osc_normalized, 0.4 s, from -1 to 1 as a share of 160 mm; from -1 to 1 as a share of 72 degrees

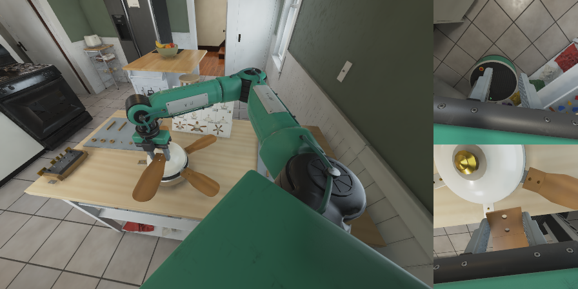R 517 -175 241, 0 0 -100, -79 -61 0, 51. L 246 556 298, 0 1 -100, 94 -35 0, 42. Base. Head -47 45. Camera 109 -58 674, 48 -52 -71, -73 -68 0

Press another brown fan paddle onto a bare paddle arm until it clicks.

[0.117, 0.329, -0.418, 0.001, 0.001, -0.112, 0.26, -0.001, 0.004, -0.002, 0.000, 0.000, 0.000, 0.24, 0.000, 0.000, 0.000, 0.000, 0.000]
